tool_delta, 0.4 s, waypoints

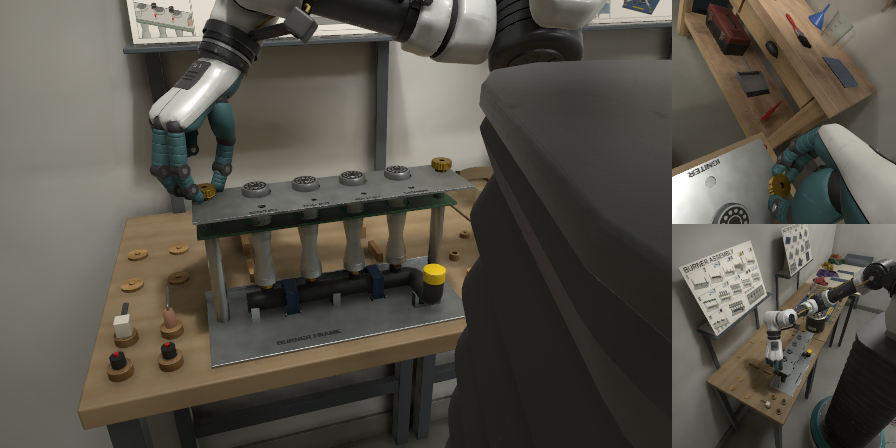R -155 202 519, 1 100 0, -69 1 -72, 18, tips 13 30 124, 24 63 125, 6 63 124, -10 40 63, -21 39 57. Base. Camera 393, -1 44 90, 100 2 0

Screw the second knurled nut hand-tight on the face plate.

R501501499499500596485t504517495i499490497m500493497r500500496l500500497
